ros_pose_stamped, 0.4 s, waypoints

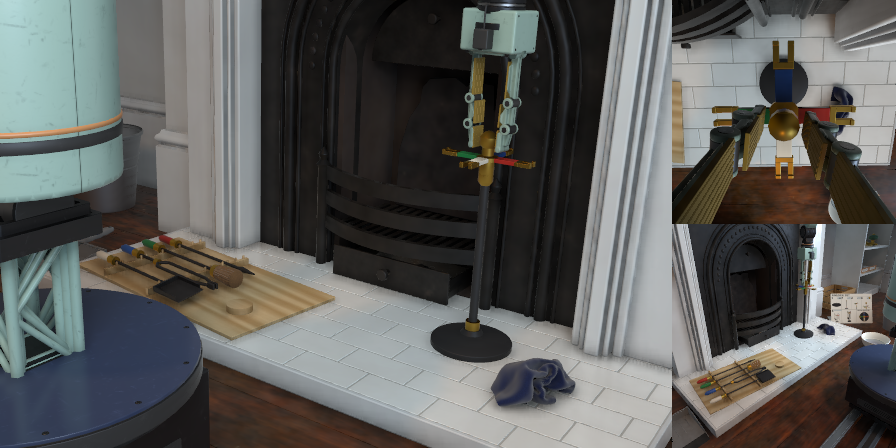R 836 -306 493, -1 0 -100, -16 -99 0, 48. Base. Camera -619 -953 794, 79 54 -30, 58 -82 3
pose: {position: {x: 0.8358, y: -0.3056, z: 0.4932}, orientation: {x: 0.997, y: -0.079, z: -0.004, w: 0.001}}
gripper: {position: 0.0483}
base: {forward: 0.0000, left: 0.0000, turn_left: 0.000}

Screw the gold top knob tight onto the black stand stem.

pose: {position: {x: 0.8358, y: -0.3057, z: 0.4968}, orientation: {x: 0.994, y: 0.113, z: -0.003, w: 0.002}}
base: {forward: 0.0000, left: -0.0002, turn_left: 0.000}
